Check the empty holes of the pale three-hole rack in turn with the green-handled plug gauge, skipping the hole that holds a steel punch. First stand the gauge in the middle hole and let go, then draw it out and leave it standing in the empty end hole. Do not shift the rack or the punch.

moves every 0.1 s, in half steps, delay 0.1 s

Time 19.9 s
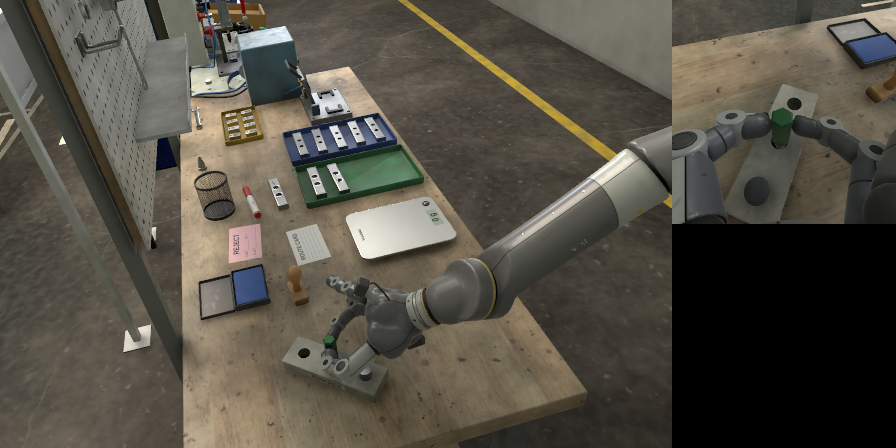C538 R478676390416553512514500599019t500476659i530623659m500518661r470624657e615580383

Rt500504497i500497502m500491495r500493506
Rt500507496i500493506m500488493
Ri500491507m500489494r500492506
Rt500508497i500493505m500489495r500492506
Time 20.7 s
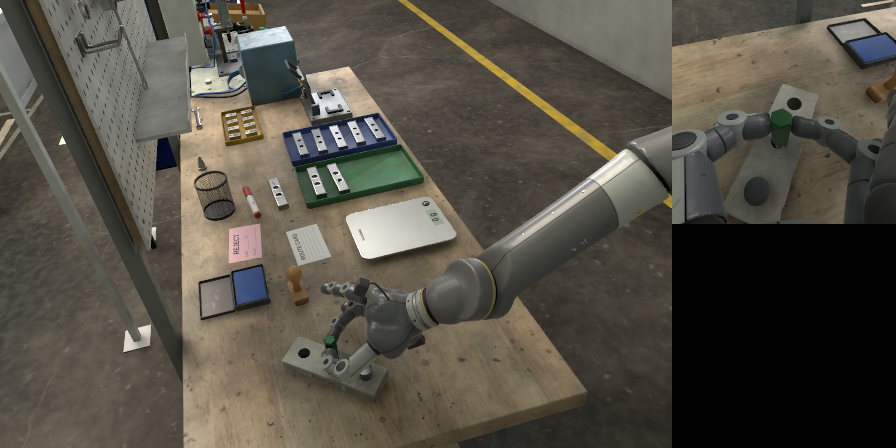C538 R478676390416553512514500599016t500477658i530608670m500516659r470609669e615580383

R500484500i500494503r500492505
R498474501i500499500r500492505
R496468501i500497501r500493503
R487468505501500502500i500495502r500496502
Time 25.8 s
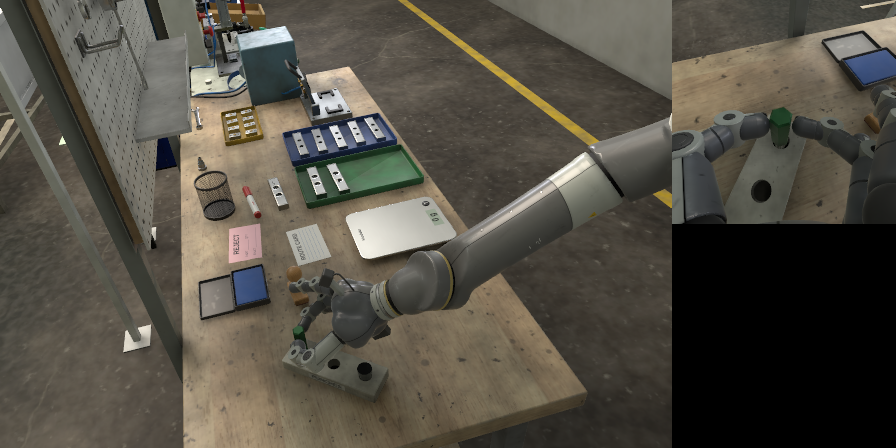C538 R464676396416553512514501599022t500473658i530597676m500519659r470594676e604583383

Rt500492500i500516490r500522486
Ri500515489r500516489
Ri500513490r500512491
Rr500508494
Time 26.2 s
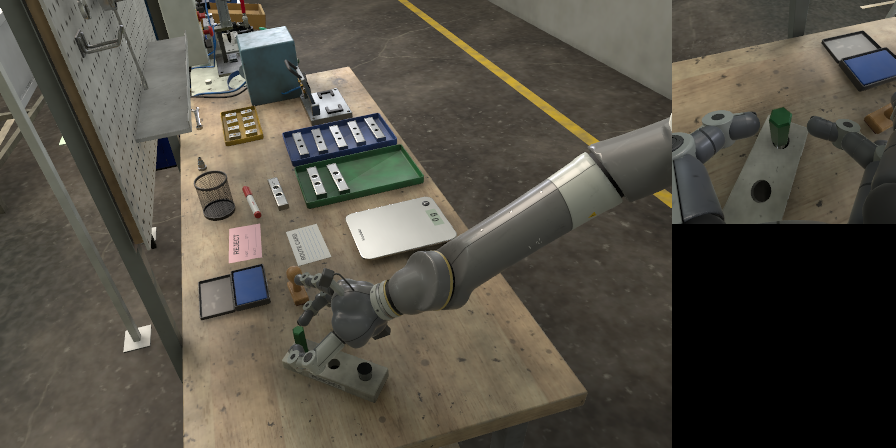C538 R464676396416553512514501599047t500464658i530614665m500534660r470616664e604583383

hold
Ri500502498r500502498
hold
Ri500501499
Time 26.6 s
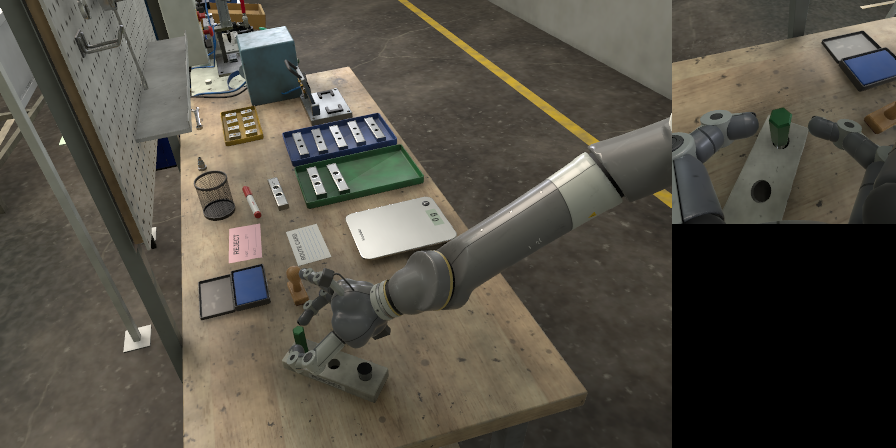C538 R464676396416553512514501599049t500463658i530624658m500534660r470624658e604583383

hold
R502498499
R504490499
R506478498
R512466497
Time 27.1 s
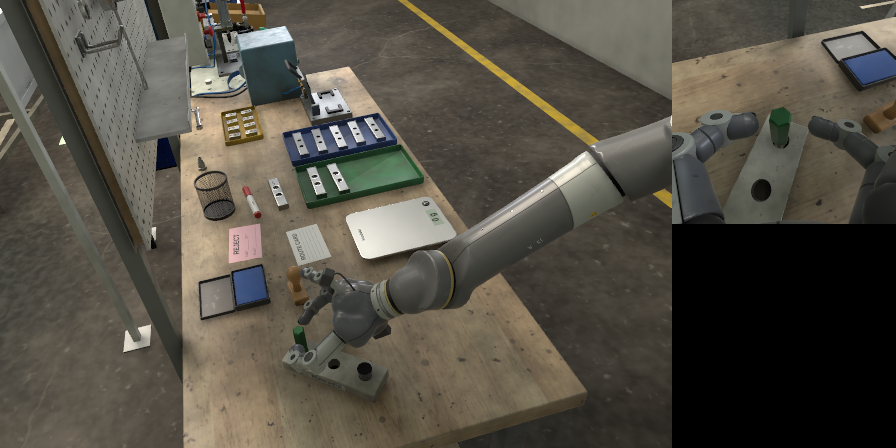C538 R465675396416553512515501599049t500463658i530625657m500534660r470625657e604583383

R520456497
R530448496
R538448494
R542454493
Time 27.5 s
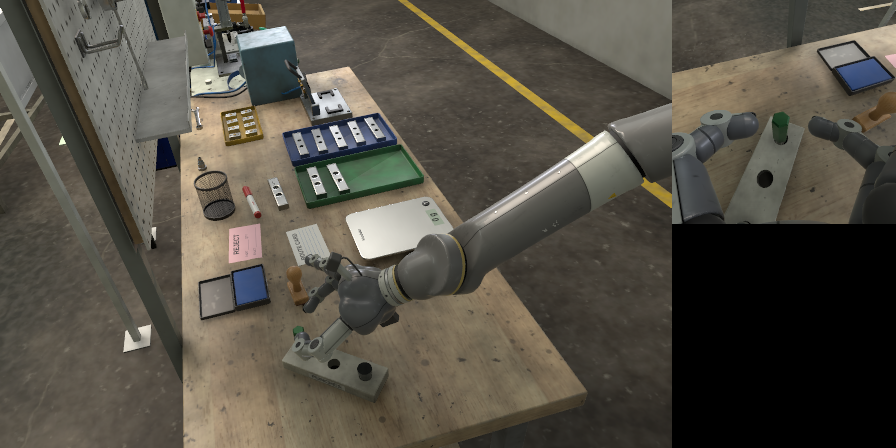C538 R469666396416552512515501599049t500463658i530625657m500534660r470625657e609574381

R540462494
R532474498e525464483
R524482498e505458480
R518486497e499460480
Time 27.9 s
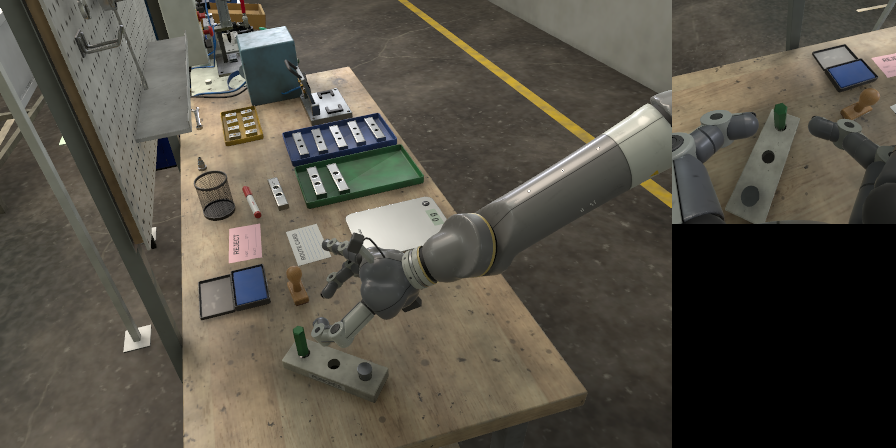C538 R478657395416552512515501599049t500463658i530625657m500534660r470625657e617565377

R518488497e499466482
R515490496e498472484
R508494498e498484492
Re499496498
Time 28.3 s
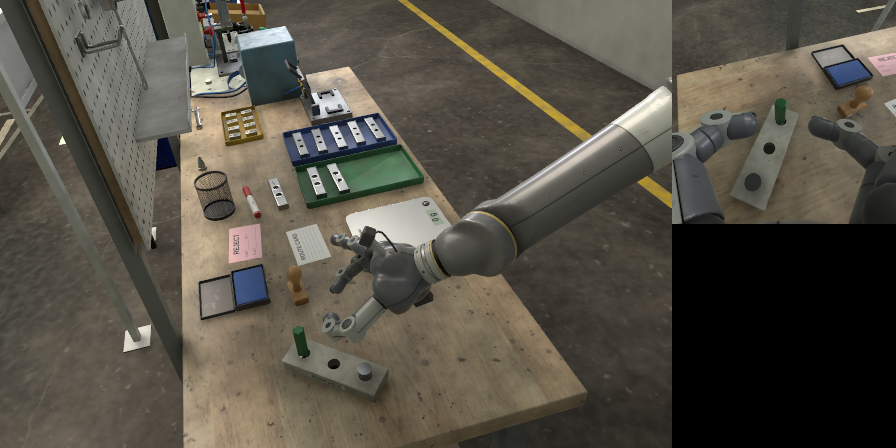C538 R482655394416552512515501599049t500463658i530625657m500534660r470625657e616557373

hold
hold
hold
hold
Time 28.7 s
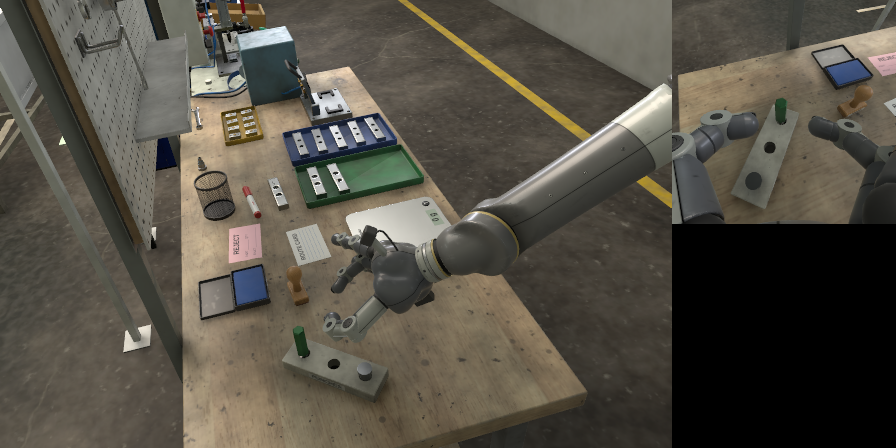C538 R482655394416553512514501599049t500463658i530625657m500534660r470625657e616557373

hold
hold
hold
hold
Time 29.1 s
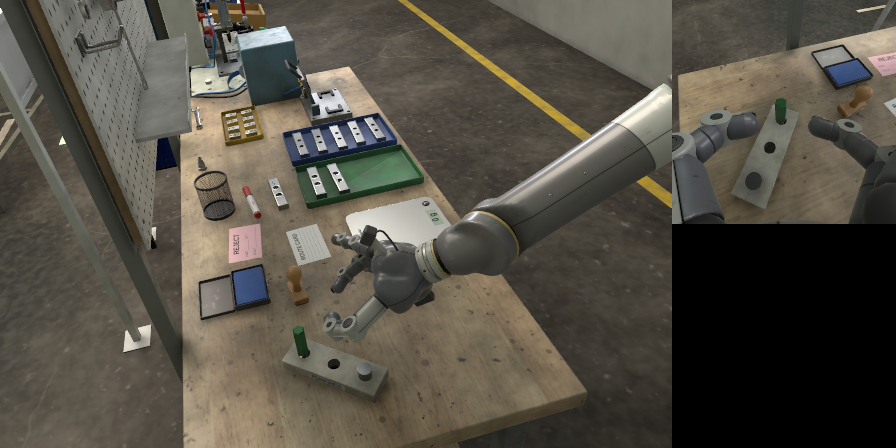C538 R482655394416553512514501599049t500463658i530625657m500534660r470625657e616557373

hold
hold
hold
hold
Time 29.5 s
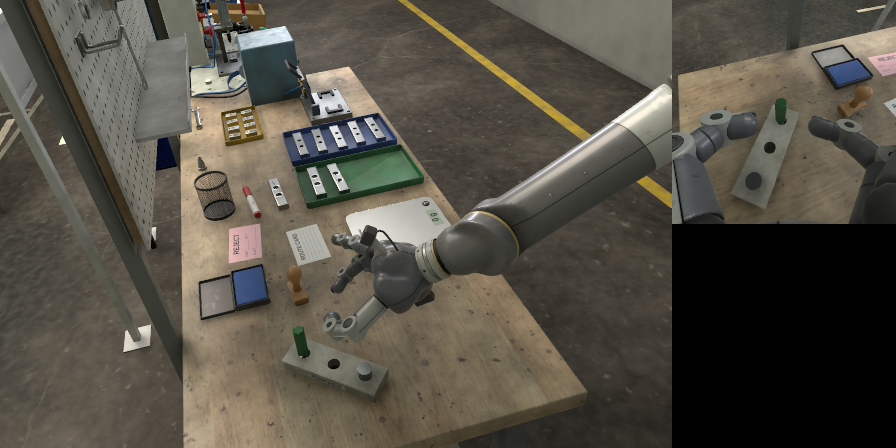C538 R482655394416553512514501599049t500463658i530625657m500534660r470625657e616557373

done
